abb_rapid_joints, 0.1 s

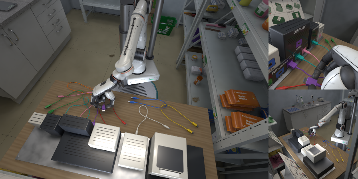R joints 28 -8 126 -59 46 100, 480 -325 74, 39 -5 -92, -20 -98 -3, 5, tips 24 48 154, 25 84 157, 9 64 89, -14 61 79, -31 59 72. Torso joints 343. Base. Camera 866 -269 810, -54 18 -82, 23 97 5
MoveAbsJ [28.4,-7.8,125.9,-58.6,46.3,100.4], vmax, fine, tool0;
g_MoveTo 5.1;
Set_thumb [24.4,47.6,154.3];
Set_index [25.2,84.0,156.7];
Set_middle [9.2,64.0,88.9];
Set_ring [-14.1,61.4,79.0];
Set_little [-31.1,59.4,71.7];
Set_torso [342.5];
Set_base [0.0,0.0,0.0];

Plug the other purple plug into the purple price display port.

MoveAbsJ [31.5,-2.9,119.0,-60.0,52.4,101.9], vmax, fine, tool0;
g_MoveTo 0.0;
Set_thumb [27.4,73.6,141.3];
Set_index [30.2,59.0,141.7];
Set_middle [9.3,64.1,88.9];
Set_ring [-14.3,61.3,79.2];
Set_little [-30.3,58.9,72.4];
Set_base [0.1,-0.1,0.0];
